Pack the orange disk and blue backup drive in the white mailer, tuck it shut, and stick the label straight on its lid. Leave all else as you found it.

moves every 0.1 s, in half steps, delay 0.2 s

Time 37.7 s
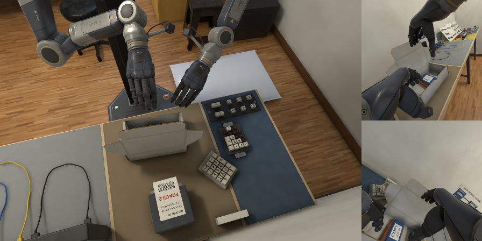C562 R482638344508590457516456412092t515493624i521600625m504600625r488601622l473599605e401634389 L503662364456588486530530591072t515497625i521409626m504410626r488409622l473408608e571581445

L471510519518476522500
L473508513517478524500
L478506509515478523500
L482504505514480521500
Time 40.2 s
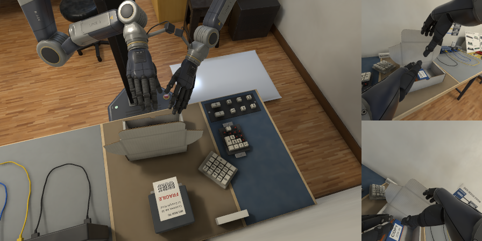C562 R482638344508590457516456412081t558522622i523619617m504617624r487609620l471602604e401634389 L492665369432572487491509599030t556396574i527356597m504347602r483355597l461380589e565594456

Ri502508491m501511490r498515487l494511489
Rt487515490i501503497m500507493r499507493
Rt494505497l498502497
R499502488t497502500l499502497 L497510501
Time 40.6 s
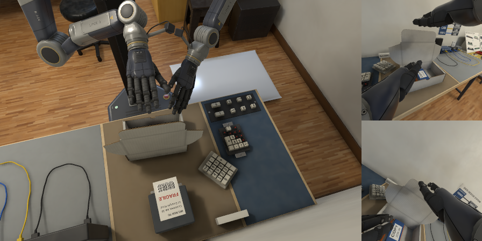C562 R482638344508590457516456412030t560600576i527643597m505649606r483642600l461620589e401634389 L492665369432572487491509599030t556396574i527356597m504347602r483355597l461380588e565594456

R504508466 L499526502
R508512453t498501500 L499538502
R508518453 L499544502
R504520470500500500500 L498538504
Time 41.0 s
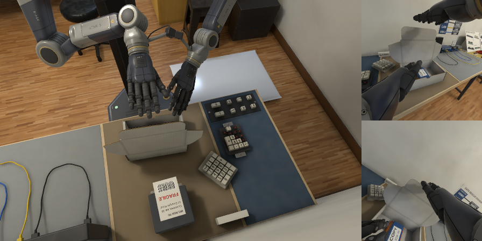C562 R483639339508590457516456412030t556603575i527643597m504653602r483645597l461620589e401634388 L492669369432572487491509599030t556396574i527356597m504347602r483355597l461379588e564595456

R497522501 L498530504
R493518528 L497518501
R490512542t501500500 L499508502501500498500
R490510547 L499502502r497501501
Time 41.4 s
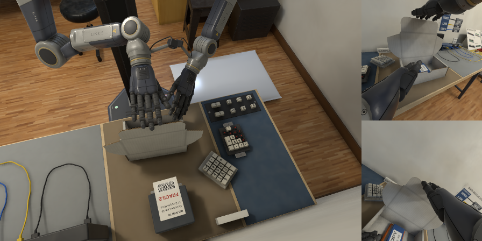C562 R484644335508590457516456412030t555604574i527644596m504653602r483645597l461620589e401633387 L492677369432572487491509599030t556396574i527356597m504347602r484355597l461379588e561600455

R490514547
R491524540t497501500 Lr496502502
R492536530r499499501
R494546513i499497503m501498502e488504519 Lr495502502
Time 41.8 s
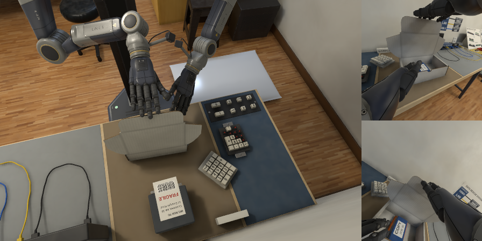C562 R483646345508589456516455412031t557603574i527645595m504654601r483647595l461620589e399636393 L492677369432573487492510599030t556396574i527356597m504347602r485354596l461379588e561601455

R497554492t501500500m501497504 Lr495502503
R502558474i500495506m501494508r499495506 Lr495502503
R503558462i500493509m501491512
R504554455t501500500i500493510r500492510
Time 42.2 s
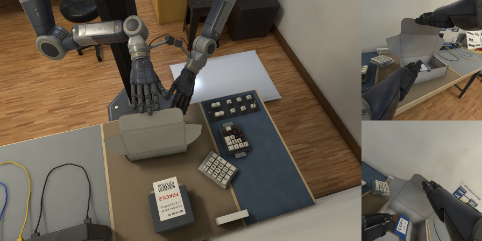C562 R482651346509587451516450415036t555604574i527650587m504661592r482652587l461620589e396636398 L492677370432573487492510599030t556396574i527356597m504347602r483354596l461379588e561601454

R503542457i500495507m501493508r500493508 Lr496504503
R503540468i500494507m501494507r501494507 Lr495504503
R502538474t498501500r501494507 Lr495502502
R499522488t499500500i500496504r501495506 Lr494501501
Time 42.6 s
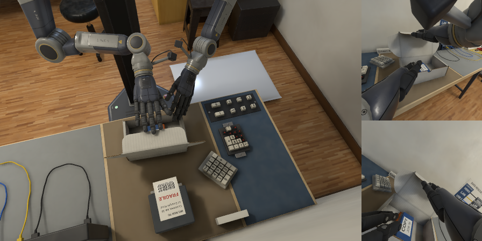C562 R484662338508589455516454413030t556604574i527642598m504654602r482644598l461620589e397636395 L492677369433573487492510599030t556396574i527356597m504347602r484356598l461379588e561601455

R495496511i500500499r500501499
R493472528t501500500i500504496
R490458538t501500500i500505494m500497503r500505494 Lr494501501
R491456536i500504496m500497503
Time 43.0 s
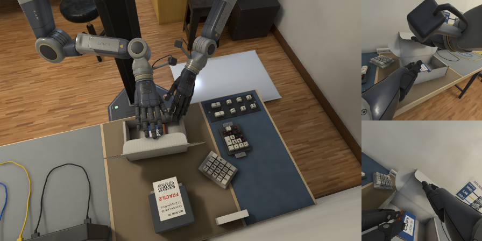C562 R484664338508589456516455412026t555604574i527638602m505651605r483640602l461620589e397636395 L492677369433573487492510599030t556396574i527356597m504347602r483356598l461379588e561601455

R493464528
R489466517t501500500m499499501 L502490501504498502500r494501501
R475460510503500499500 L505470498504496504500r494501500
R456456498504502491500t499500500m499503496 L518456491504492509500
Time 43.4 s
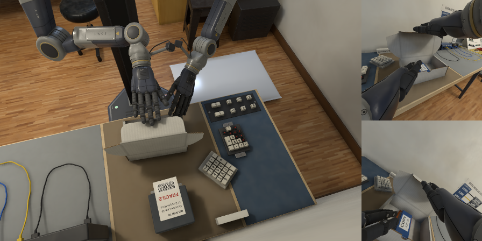C562 R482655344508590456516456412028t556604574i527644597m505649607r483644597l461620589e396637398 L492677369432573487492510599030t556396574i527356597m504347602r482355598l461379588e561601455

R439456483510504480500t497501500m500504495 L533454483506486519500r501500499
R433462469512506470500t496501500 L545460478508480524500r505499499
R439472461514508467500t496502500m500502498 L553462470508478524500e517466493
R451482455514508467500t501500500 L554462464508478524500e516466486
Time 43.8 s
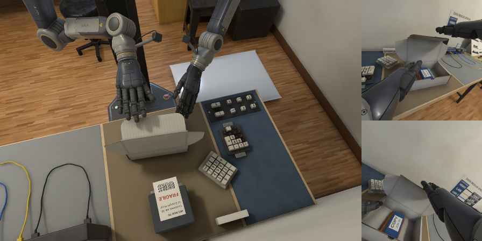C562 R473646342516591462510460409029t556604574i527643597m504652603r483645597l461620589e393638411 L498668366427566485483504598030t556396574i527356597m504347602r478356598l460379587e565594454

R461490454513508469500 L552462459509480527500e515468479
R469494455513508469500 L546460453509480527500e513472473
R475496461514508467500t501499500 L540460446508478524500e512476470
R479498465514508467500l500502497 L529462441508478524500
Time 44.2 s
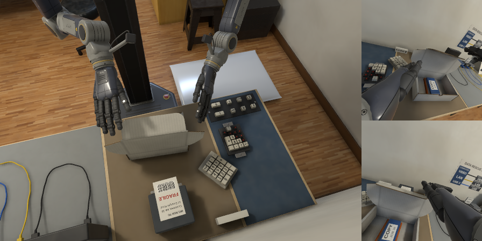C562 R464642332537588470496470405029t556604574i527643597m504653602r483645597l461620589e394637424 L510659357418552476468493594030t556396574i527356597m504347602r482355597l460378587e569586451

R480500468514508467500t499500500 L520464436507478526500l500500499
R484502470514508467500t500501500 L510464431507478526500l500499498
R487502473514508467500 L502466429508478524500l500500499
R487502476514508467500 L494468428508478524500l500500499
